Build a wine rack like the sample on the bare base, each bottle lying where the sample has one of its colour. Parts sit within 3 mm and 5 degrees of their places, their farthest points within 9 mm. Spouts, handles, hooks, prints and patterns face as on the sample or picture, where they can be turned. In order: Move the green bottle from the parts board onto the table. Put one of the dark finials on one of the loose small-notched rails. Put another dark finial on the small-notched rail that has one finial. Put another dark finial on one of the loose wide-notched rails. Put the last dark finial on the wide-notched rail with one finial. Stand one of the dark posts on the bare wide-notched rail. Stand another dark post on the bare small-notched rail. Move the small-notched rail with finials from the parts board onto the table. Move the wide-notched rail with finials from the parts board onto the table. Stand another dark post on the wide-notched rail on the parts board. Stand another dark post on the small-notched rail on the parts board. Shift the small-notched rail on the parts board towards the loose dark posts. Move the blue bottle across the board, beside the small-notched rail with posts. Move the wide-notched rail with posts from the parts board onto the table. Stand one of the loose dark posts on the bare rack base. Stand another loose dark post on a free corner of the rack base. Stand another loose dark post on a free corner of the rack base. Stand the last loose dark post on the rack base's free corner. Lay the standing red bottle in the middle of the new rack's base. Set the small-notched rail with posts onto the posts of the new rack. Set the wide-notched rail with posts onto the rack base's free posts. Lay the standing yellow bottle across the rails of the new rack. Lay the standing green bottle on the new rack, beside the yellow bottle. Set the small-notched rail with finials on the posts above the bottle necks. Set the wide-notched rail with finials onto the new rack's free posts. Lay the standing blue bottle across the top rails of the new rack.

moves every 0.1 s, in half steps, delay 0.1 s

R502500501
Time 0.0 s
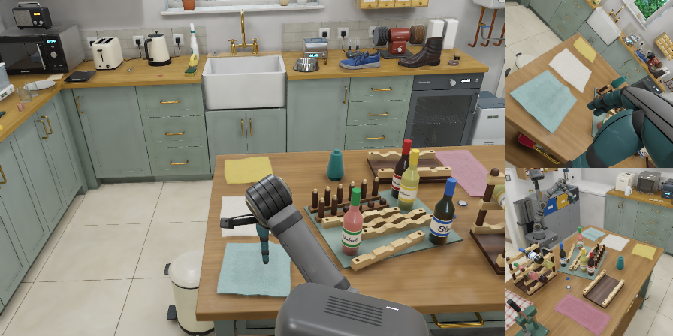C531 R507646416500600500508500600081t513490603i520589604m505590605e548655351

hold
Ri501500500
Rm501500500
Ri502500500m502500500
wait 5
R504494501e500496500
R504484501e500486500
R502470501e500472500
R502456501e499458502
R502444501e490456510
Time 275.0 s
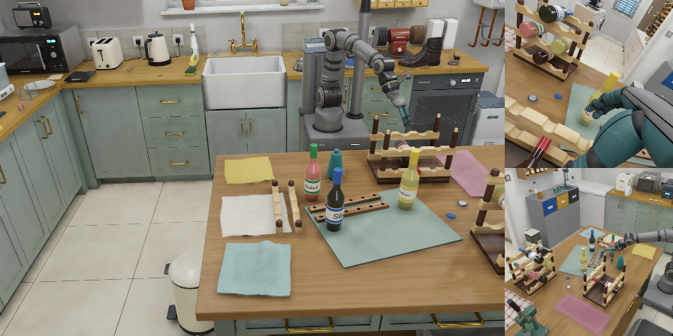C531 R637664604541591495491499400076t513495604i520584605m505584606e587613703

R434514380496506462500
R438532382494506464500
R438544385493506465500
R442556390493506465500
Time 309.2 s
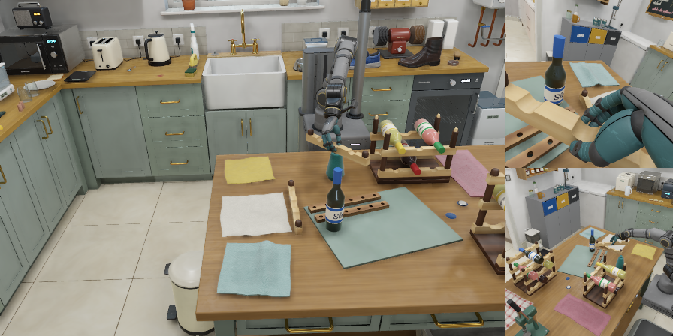C531 R577677582535587465429500429018t513525604i519555605m505555605e594616693

R625450520500464500500
R625450520500464500500
R625450520500462500500
R625450520501462498500
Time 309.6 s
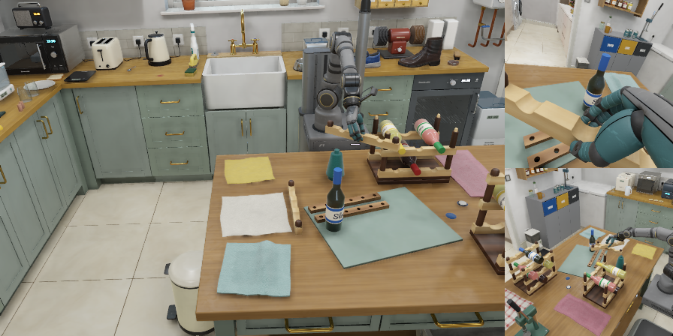C531 R600668586542587473446500416018t513525604i519555605m505555605e589614699

R626450518501462498500
R627450519501462498500
R627450519500462500500
R626450521500462500500e535504496
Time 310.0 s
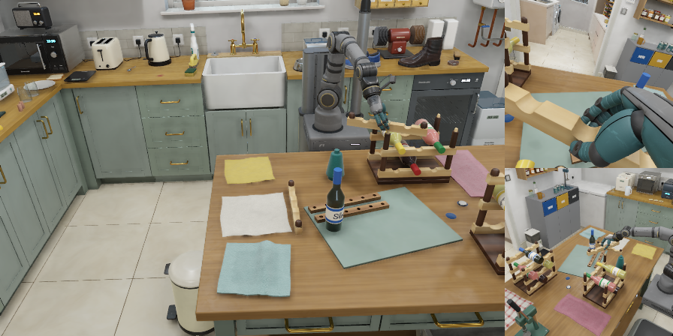C531 R622660591547587484467501406018t513525604i519555605m505555605e590614700

R625452520501464498500
R623462518501464498500
R614478517500464497500
R588512512498470499500
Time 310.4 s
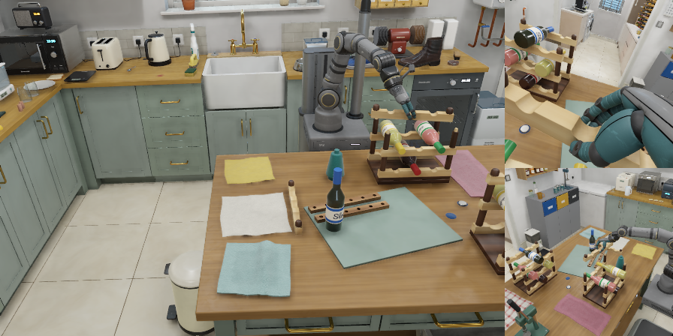C531 R644653595549587495488501401018t513525604i519555605m505555605e598615698

R558540508498476499500
R529558504501484498500
R510556500501490498500t500513497
R501538498
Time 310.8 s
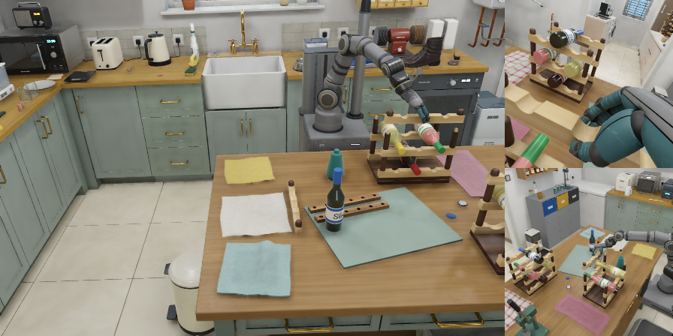C531 R652660596550587500500501400018t513525604i519555605m505555605e601616697

R498518499
hold
R496500499
hold
